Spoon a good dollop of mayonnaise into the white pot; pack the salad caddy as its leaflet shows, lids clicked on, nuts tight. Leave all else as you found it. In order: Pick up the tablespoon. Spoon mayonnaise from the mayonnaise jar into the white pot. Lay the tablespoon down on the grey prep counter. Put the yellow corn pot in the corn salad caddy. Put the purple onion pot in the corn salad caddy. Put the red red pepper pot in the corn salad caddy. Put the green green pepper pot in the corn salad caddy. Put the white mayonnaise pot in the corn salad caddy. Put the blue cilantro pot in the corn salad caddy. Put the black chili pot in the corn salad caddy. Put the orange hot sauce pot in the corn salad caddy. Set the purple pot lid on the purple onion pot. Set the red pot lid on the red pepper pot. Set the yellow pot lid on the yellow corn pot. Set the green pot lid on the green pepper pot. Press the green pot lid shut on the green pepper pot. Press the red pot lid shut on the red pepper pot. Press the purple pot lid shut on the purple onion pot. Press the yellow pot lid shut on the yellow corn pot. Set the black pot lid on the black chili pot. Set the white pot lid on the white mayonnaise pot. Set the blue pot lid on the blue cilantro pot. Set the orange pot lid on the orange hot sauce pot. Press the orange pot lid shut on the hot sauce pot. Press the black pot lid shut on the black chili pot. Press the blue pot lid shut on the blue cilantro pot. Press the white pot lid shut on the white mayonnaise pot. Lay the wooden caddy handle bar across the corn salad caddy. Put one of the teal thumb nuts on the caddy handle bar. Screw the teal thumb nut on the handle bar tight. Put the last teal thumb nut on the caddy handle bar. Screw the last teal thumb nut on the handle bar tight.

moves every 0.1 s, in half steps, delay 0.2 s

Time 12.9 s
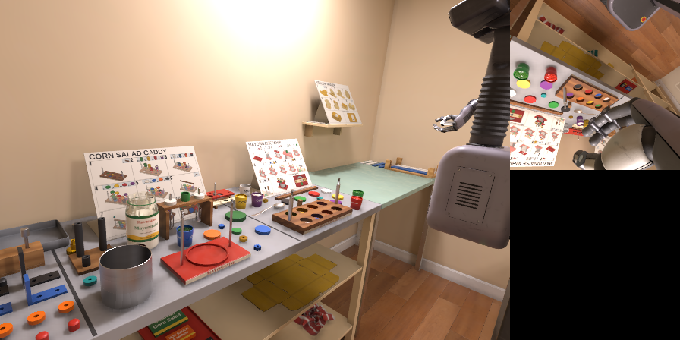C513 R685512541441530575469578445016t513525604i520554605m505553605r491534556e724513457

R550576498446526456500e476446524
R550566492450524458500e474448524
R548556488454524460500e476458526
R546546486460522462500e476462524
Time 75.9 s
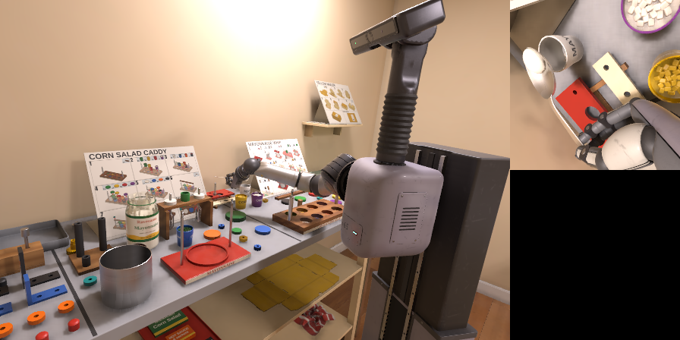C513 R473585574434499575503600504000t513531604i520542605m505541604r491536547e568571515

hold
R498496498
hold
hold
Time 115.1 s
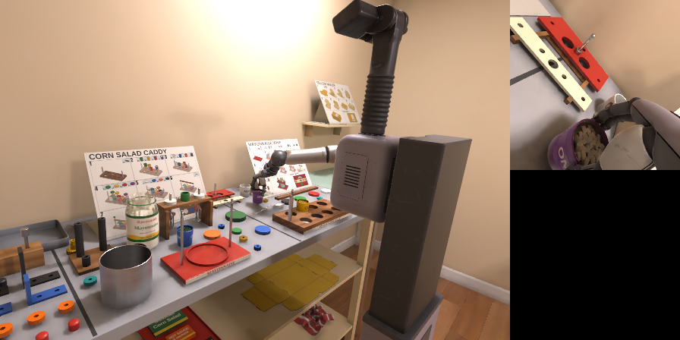C513 R511595565499600500434500575047t513509604i520569605m505569605r491534550e604540543

R644480498500544498500e614492482
R646486498500546498500m500493499r500501498e616490474
R648488498500546498500e614488466
R648488500500546498500
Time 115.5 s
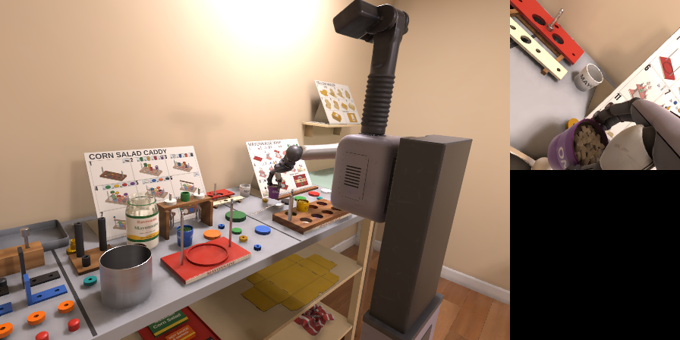C513 R535590565499600500455500589047t513509604i520569605m505569605r491535548e622537540

R648488498500546498500
R648488500500544498500
R646488500500544500500
R640488500500542500500
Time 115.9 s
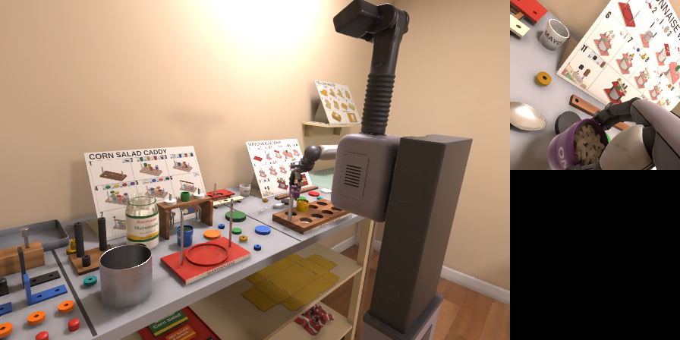C513 R556588566500600500475500597047t513509604i520569605m505569605r491536547e639534533

R618490498500536500500
R590492498500528498500
R554494498500518498500
hold
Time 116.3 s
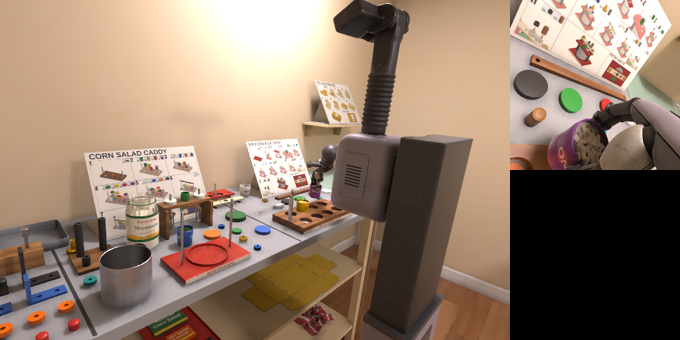C513 R578586566499600501497499600047t513509604i520569605m505569605r491536547e653531523

hold
hold
hold
hold
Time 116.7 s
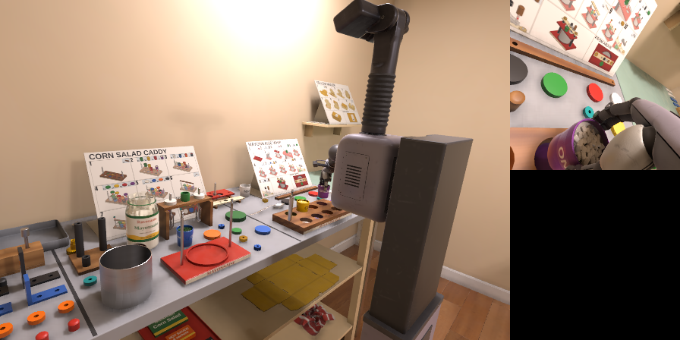C513 R583586566500600500503500600047t513509604i520569605m505569605r491536547e655531521

hold
R498500500
hold
hold
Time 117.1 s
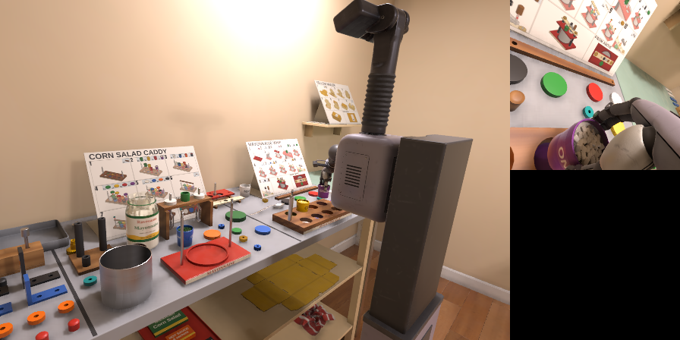C513 R583586566500600500503500600047t513509604i520569605m505569605r491536547e655531521

hold
R498514498498500500500
R498532498498500502500
R498548498
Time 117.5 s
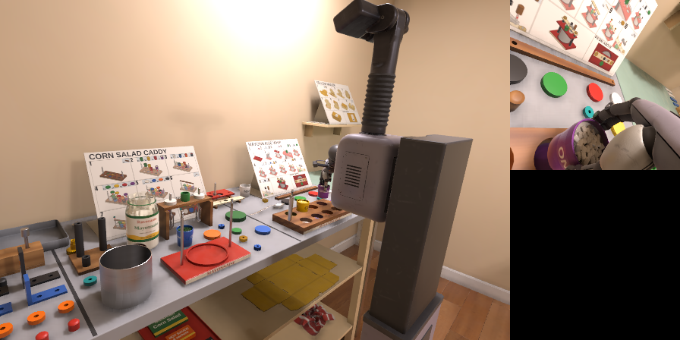C513 R583586566500600500503500600047t513509604i520569605m505569605r491536547e654531521

R498554500
R500552500
R500542498
R498528496t502515499
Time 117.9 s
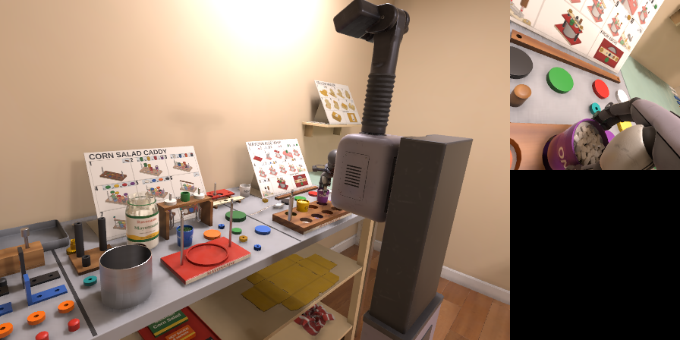C513 R583594566499600499503501600047t513509604i520569605m505569605r491536547e653532522

hold
R498504498
hold
hold
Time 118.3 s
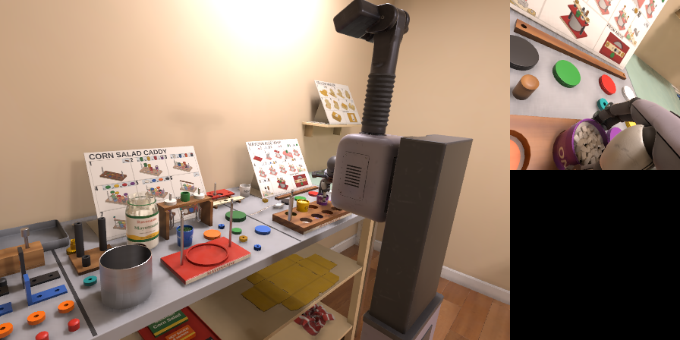C513 R583598566499600500503500600047t513509605i520569605m505569605r491536547e653532523

Rt501508500i500496500m500496500
Rt500501500i500500501m500499500
Rt500499500i500502500m500502500
Rt500497500i500503500m500503500
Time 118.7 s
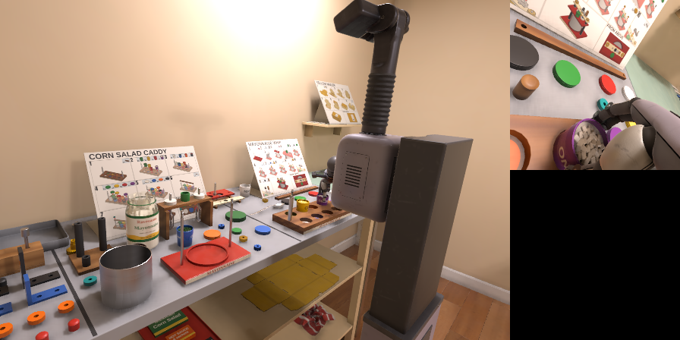C513 R583598566499600500503500600048t513508605i520569605m505569605r491536547e653532523

Rt500496500i500504500m500504500
Rt500493500i500507500m500507500r500499502
Rt500493500i500507500m500508500r500499504
Rr500498505
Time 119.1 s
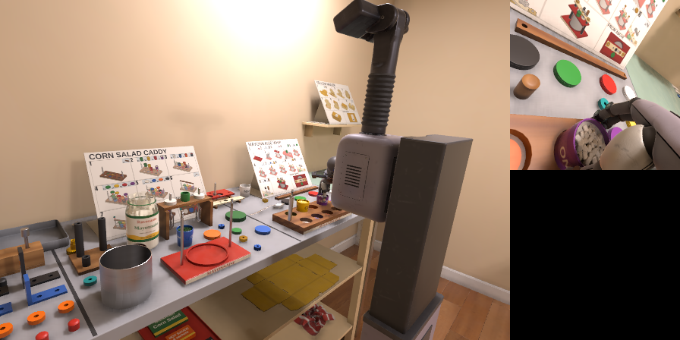C513 R583599566499600500503501600055t513505605i520573606m505573605r491536547e653532523

Rr500499505
Rr500499504
R500486500r500500503
R500464500
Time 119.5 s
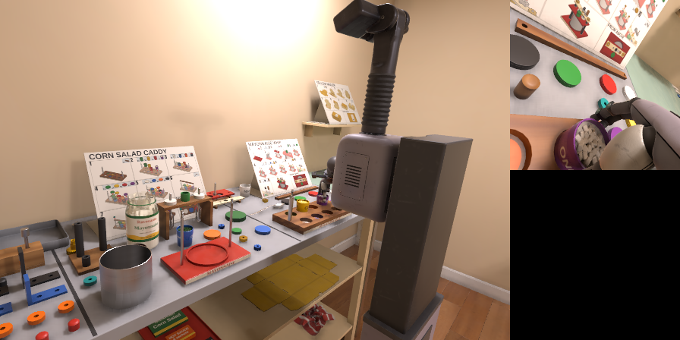C513 R583599566499600500503501600068t513499605i520579606m505580605r492534553e653532523

R500432500500498500500
R504402500500496500500
R518386504500488500500
R540384508500478500500
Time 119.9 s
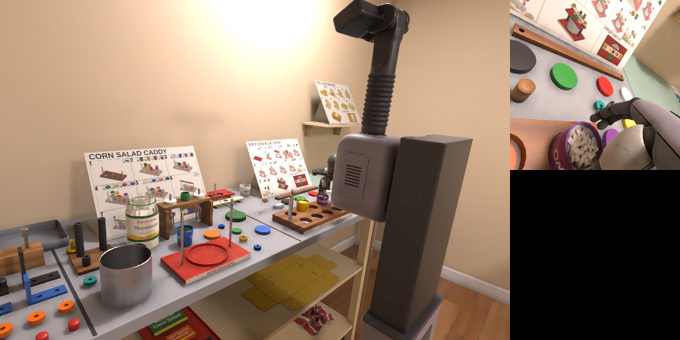C513 R583590566499600500503500600068t513499605i520579606m505580605r491534555e655531521

R562402514500468500500
R576428516500460500500e556484414
R584452520500456500500e552486414
R586468522500452498500e544486418
